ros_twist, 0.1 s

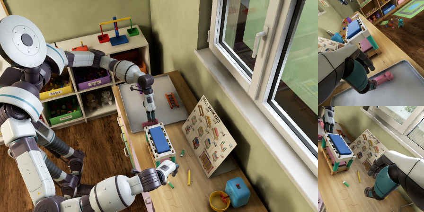R 777 -334 274, 8 13 -99, 56 81 15, 40, tips 22 28 153, 33 88 154, 9 88 154. L 624 233 94, -1 0 -100, -37 93 1, 30, tips 22 -33 152, 33 -83 154, 9 -83 154. Base. Camera 843 -1106 1564, -8 70 -71, 100 6 -5

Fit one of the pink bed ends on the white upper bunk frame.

right_twist: {linear: {x: 0.000, y: 0.000, z: 0.000}, angular: {x: 0.00, y: 0.00, z: 0.00}}
right_gripper: {position: 0.040}
right_thumb: {thumb_x: 0.000, thumb_y: 0.000, thumb_z: 0.000}
right_index: {index_x: 0.000, index_y: 0.000, index_z: 0.000}
right_middle: {middle_x: 0.000, middle_y: 0.000, middle_z: 0.000}
left_twist: {linear: {x: 0.000, y: 0.000, z: 0.000}, angular: {x: 0.00, y: 0.00, z: 0.00}}
left_gripper: {position: 0.033}
left_thumb: {thumb_x: -0.004, thumb_y: 0.025, thumb_z: 0.002}
left_index: {index_x: 0.001, index_y: -0.021, index_z: 0.011}
left_middle: {middle_x: 0.000, middle_y: -0.015, middle_z: 0.003}
cmd_vel: {linear: {x: 0.000, y: 0.000}, angular: {z: 0.00}}
